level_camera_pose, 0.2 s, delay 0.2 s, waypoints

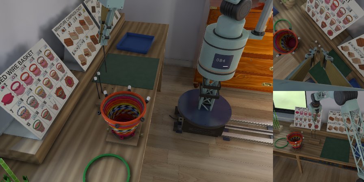R -157 478 914, -24 97 -11, -50 -2 87, 13. Base. Camera 859, 0 66 75, 100 0 0
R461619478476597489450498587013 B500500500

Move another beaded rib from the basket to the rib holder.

R456628486475596491448494585000
